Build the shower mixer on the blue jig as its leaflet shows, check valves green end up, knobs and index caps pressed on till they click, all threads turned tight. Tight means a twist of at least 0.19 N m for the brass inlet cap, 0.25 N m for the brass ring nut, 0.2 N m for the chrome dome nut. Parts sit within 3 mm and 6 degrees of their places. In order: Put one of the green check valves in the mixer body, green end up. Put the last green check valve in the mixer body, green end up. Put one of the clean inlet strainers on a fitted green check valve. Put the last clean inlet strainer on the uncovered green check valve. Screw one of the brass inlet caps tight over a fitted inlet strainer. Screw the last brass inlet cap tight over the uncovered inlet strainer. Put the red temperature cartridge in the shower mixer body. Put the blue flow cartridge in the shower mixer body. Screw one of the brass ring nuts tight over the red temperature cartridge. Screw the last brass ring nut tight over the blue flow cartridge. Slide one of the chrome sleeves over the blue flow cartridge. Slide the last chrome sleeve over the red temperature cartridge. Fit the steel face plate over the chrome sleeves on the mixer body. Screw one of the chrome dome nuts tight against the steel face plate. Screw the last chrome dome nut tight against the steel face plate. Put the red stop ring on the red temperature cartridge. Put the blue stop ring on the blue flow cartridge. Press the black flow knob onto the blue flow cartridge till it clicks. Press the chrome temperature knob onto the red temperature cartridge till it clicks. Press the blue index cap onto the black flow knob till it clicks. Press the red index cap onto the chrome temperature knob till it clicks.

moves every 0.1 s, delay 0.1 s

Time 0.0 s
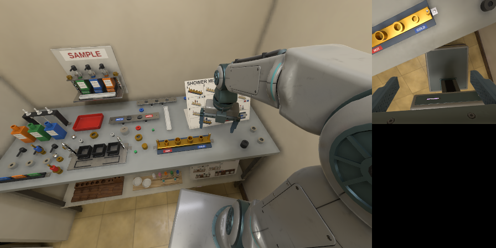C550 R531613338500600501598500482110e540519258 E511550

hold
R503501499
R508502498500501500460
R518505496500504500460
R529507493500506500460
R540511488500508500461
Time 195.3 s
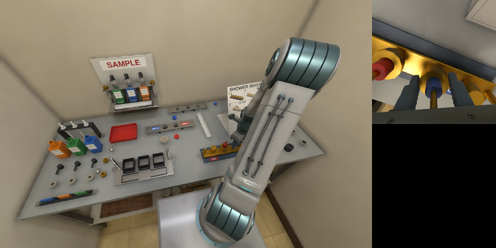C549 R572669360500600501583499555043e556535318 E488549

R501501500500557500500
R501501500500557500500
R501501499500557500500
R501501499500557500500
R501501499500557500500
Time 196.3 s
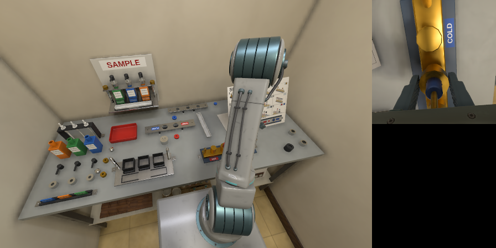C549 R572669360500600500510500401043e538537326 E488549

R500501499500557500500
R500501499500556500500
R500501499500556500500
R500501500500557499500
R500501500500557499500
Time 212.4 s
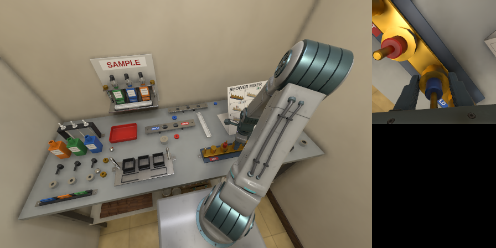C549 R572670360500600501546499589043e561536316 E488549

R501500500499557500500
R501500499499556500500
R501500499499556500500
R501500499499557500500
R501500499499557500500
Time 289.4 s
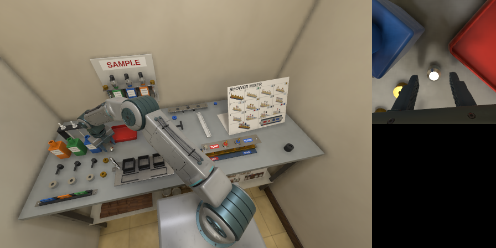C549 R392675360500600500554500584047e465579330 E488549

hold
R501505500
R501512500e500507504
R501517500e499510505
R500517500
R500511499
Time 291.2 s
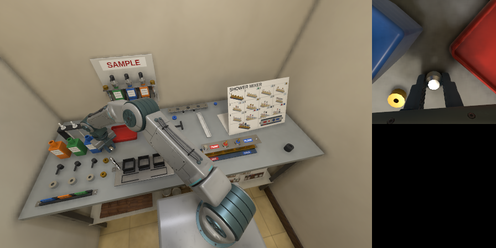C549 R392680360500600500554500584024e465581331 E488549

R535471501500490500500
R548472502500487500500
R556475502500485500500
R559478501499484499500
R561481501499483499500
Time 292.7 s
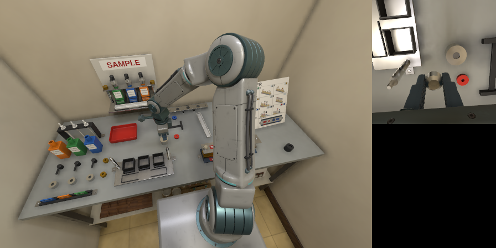C549 R476653362500600501477499597024e528535323 E488549

R563493502500483499500
R563494502500483499500
R562495502500483500500e534495479
R562495502500482500500e534497480
R563496502500482500500
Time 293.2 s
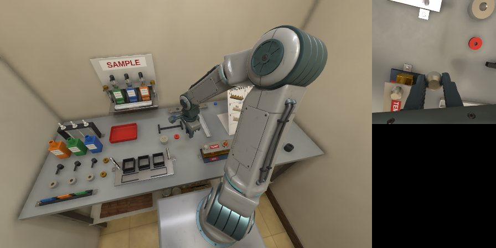C549 R509650363500600501448499586024e547530312 E488549

R563496502500482499500
R563497502500483499500
R563498502500483500500
R563499502500483500500
R563500502500482499500
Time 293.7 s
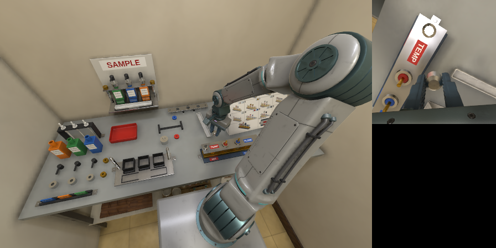C549 R542648364500600500424500565024e563530302 E488549

R562501501500482499500
R562503502500482500500
R563505502500483500500
R562507502500483499500
R559510502500484499500
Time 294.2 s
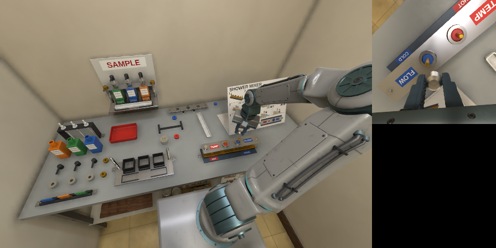C549 R574649364500600500408500538024e580537295 E488549

R551514501500486500500e533524494
R541517501500489500500e532526494
R525516500500493499500e525522496
R511513500500496499500e516516498
R503507501
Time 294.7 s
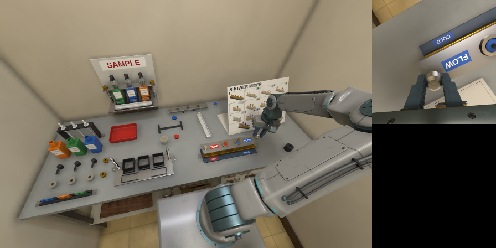C549 R598656365500600500401500516024e597549292 E488549

hold
hold
hold
R499503500
R499506500
R499508500
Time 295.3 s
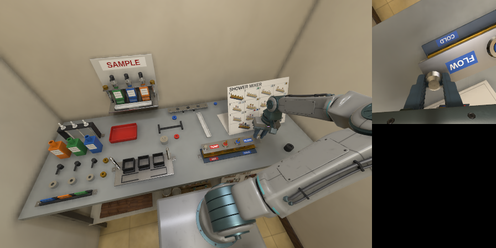C549 R599658365501600500401501515024e599551292 E488549

R499508500
hold
hold
hold
R499501500500523500500
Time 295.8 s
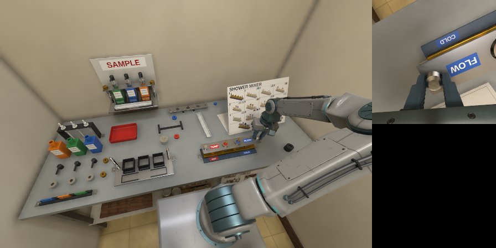C549 R599661365501600500401501515024e599552293 E488549

R499501500500545500500
R499501500500556500500
R499501499500557500500
R500501499500557500500
R499501499500557500500e484490510
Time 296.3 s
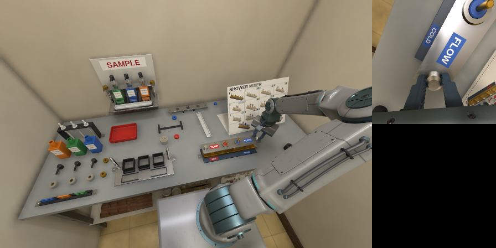C549 R599661365501600500435500576024e592547298 E488549

R499501500500557500500
R499501500500557500500
R499501500500557500500
R499501500500557500500
R499501500500556500500
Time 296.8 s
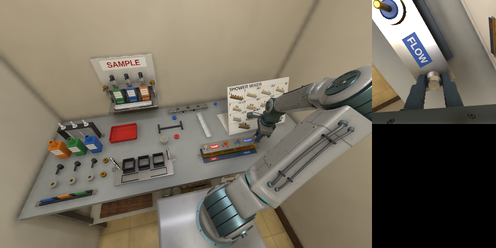C549 R599661365501600500532499595024e584542303 E488549

R499501500500556500500
R499501500500557500500
R500501500500557500500
R500501500500557500500e487497510
R500500500500556500500
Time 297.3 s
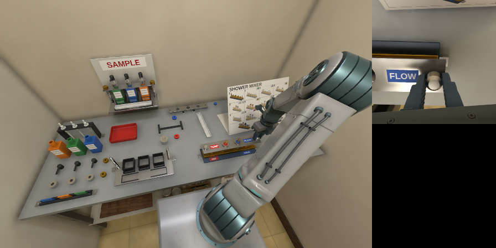C549 R599661365501600500597499522024e574539310 E488549

R500500500500556500500
R500500500500557500500
R500500500500557500500
R500500500500556500500
R500500500500556500500
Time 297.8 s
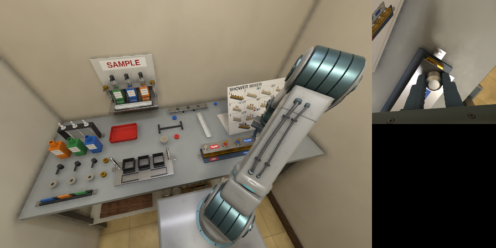C549 R599661365500600500570500428024e567538315 E488549

R500500500500556500500
R500500500500556499500e487501509
R500500500500556499500
R500500500500557500500
R500500500500557500500
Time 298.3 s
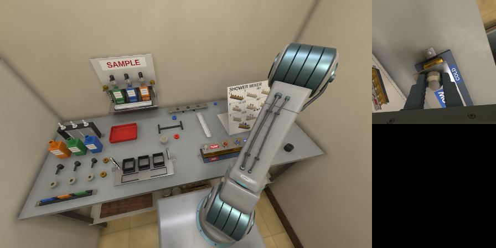C549 R599661365501600500476500403024e559538320 E488549

R500500500500556500500
R500500500500556499500
R500500500500556499500
R500500500500556499500
R500500500500556499500e486504511
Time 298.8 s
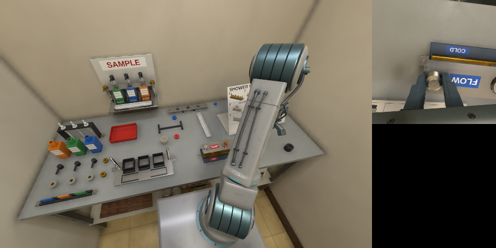C549 R599661365500600500405500470024e551540327 E488549

R500500500500553499500
R500500500500534499500
R500500500500513499500
hold
hold
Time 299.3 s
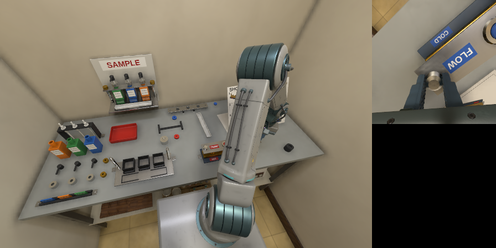C549 R599662365500600500408500539024e546542331 E488549

R500500500500500500510
R500500500500500500509
hold
hold
R500500499500496500500
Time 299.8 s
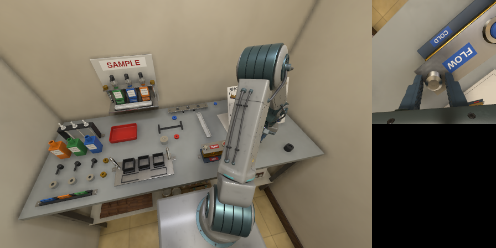C549 R599662365500600500408500540033e546542331 E488549

R500500499500478500500
R500500500500457500500
R500500500500446500500
R500500500500443500500
R500500500500443501500
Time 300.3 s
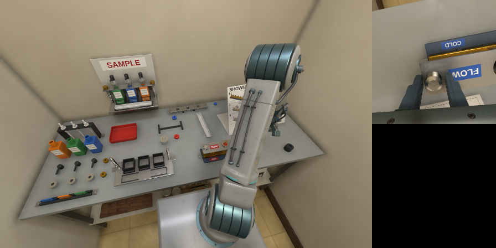C549 R599662365501600500402501479033e550540328 E488549

R500500500500444501500
R500500500500444500500
R500499500500444500500
R500499500500444500500
R500500500500444501500e518499487
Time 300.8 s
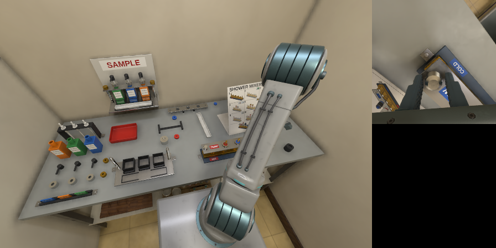C549 R599661365501600500467501406033e557539322 E488549

R500501500499443501500
R500500500500443500500
R500500500500444500500
R500500499500444500500
R500500500500444500500
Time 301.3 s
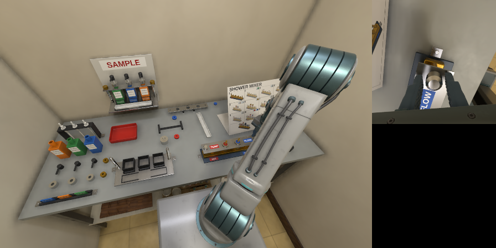C549 R599661365501600500563500422033e565538316 E488549

R500500500500444500500
R499500500500444500500
R500500500499444501500e519504488
R500500500499443500500
R501500500500443500500
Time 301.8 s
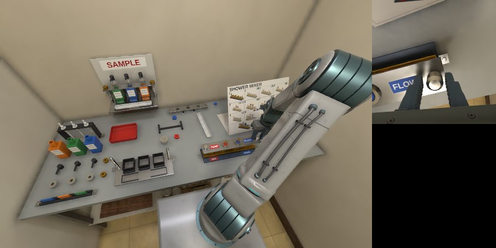C549 R599661365500600500599500513033e573539311 E488549

R499500500500444500500
R500500500500444501500
R500500500500444501500
R500500500500444500500
R499500500501444500500
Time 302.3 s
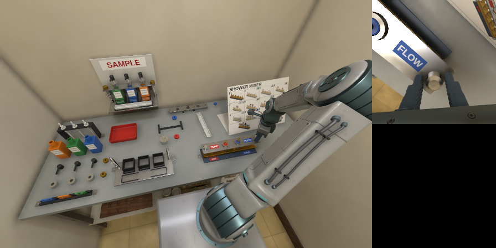C549 R599661365500600500540500592033e582542305 E488549

R500500500500444500500e520509486
R500500499500444500500
R500500500500443500500
R500500500500443500500
R500500500500444500500
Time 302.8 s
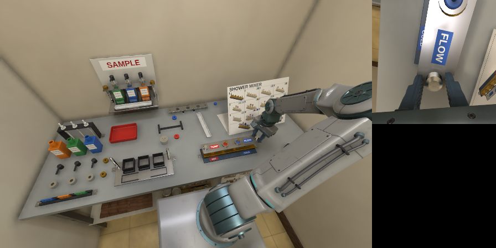C549 R599662365501600500443501582033e591546298 E488549

R500500500500444501500
R500500500500447501500
R500500500500466500500
hold
hold
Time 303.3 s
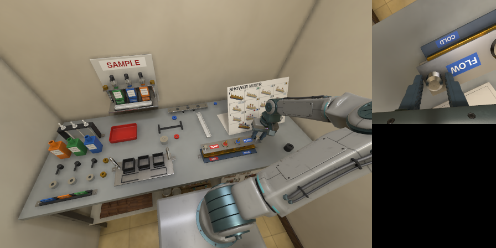C549 R599662365501600500401501515033e599552293 E488549

hold
R501500500500500500467
hold
hold
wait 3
R500500500500523500500e495496503
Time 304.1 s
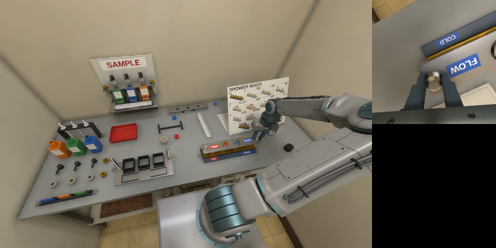C549 R599662365501600500401501515024e599552293 E488549

R500500500500546500500
R500500500500556500500
R500500500500556500500
R500500500500556500500
R500500500500557500500
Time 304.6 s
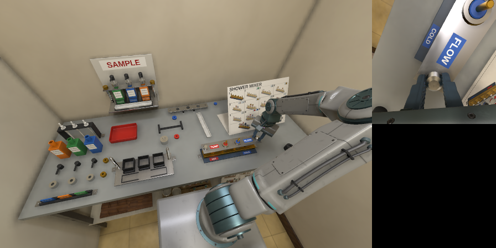C549 R599662365500600500436500576024e593547297 E488549

R500500500500557500500
R500500500500556500500e484492511
R500500500500556500500
R500500500500556500500
R500500500499556500500
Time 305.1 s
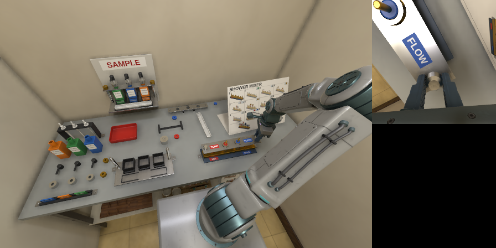C549 R599662365500600501532499595024e584542303 E488549

R500500499499557500500
R500500499500557499500
R500500499499556500500e486496510
R500500499499556500500
R500500499500556500500
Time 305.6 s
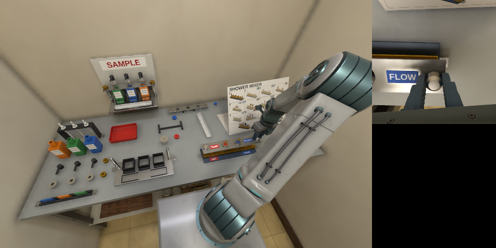C549 R599662365501600501597499522024e575539309 E488549

R500500499500557500500
R499500499499557500500
R499500499499556500500
R499500499500556500500
R499500499500556500500e488500509
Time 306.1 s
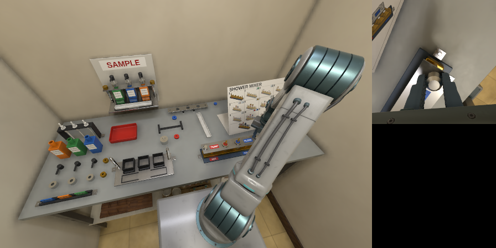C549 R599662365501600500570500428024e567538315 E488549

R499500499500556500500
R499500499500556500500
R499500499500557500500
R499500500500557500500
R499500500500556500500
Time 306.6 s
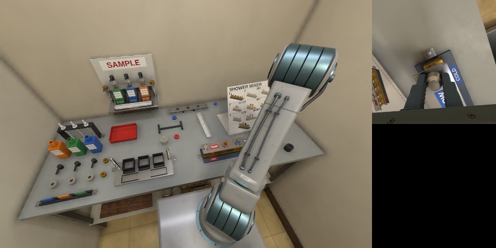C549 R599662365501600501475501403024e559538321 E488549

R499500500500556500500
R499500500500556500500e486503510
R499500500500556500500
R500500500500556499500
R500500500500557499500
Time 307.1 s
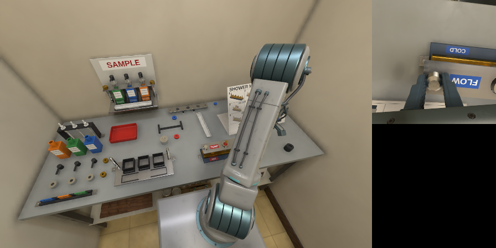C549 R599662365500600500405500470024e551540326 E488549

R500500500500553499500
R500500500500534499500
hold
hold
hold
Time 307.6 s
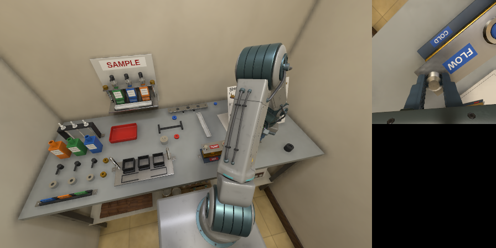C549 R599662365500600500408500540024e545542331 E488549

R500500500500500500510
R500500500500500500509
hold
hold
R500500500500488500500
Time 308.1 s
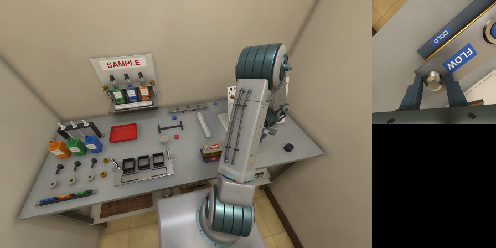C549 R599662365500600500408500540033e545542331 E488549

R500500500500466500500e512495491
R500500500500450500500
R500500499499444500500
R500500500500443500500
R500500500500443500500
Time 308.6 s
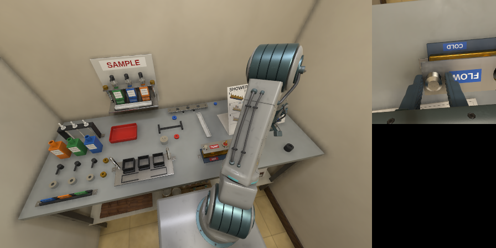C549 R599662365501600500405501469033e550540327 E488549

R500500499500444501500
R500500500500444501500
R500499501500444500500
R500499500500444500500e517498487
R500500500500444500500
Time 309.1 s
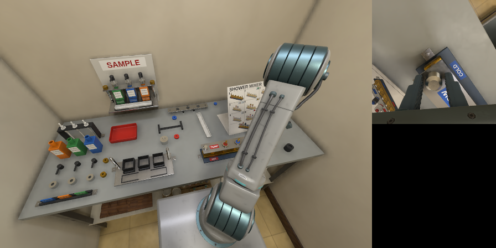C549 R599662365501600500477501403033e558539322 E488549

R501500500500444500500
R499500500499443500500
R499500500499443500500
R500500500500444501500
R501500500500444501500
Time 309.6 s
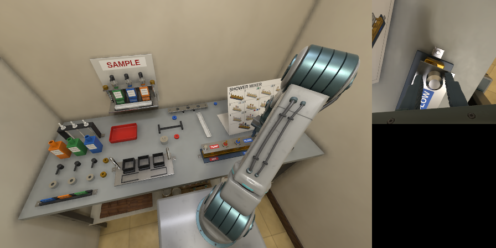C549 R599662365501600500571499430033e566538316 E488549

R500500500500444500500
R499500500500444500500
R500500500500444500500e518504487
R501500500500444500500
R500500499500444500500
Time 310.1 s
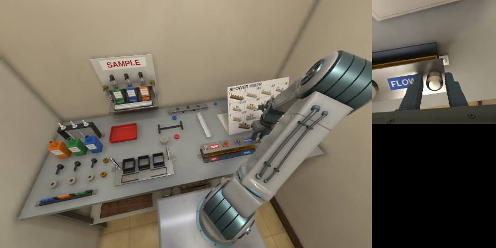C549 R599662365501600500597499523033e574539310 E488549

R499500500500443500500
R500500500500443500500
R501500500500444500500
R500500500500444500500
R499500500500444500500
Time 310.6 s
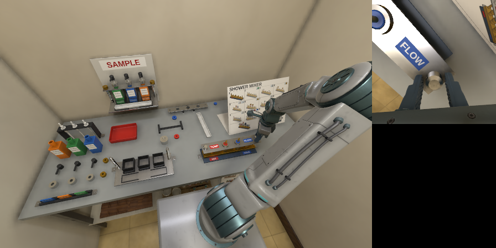C549 R599662365501600500531500595033e583542304 E488549

R500500500500444500500e520510487
R500501500500444500500
R500500500500444500500
R500500500500443500500
R500500499500443500500
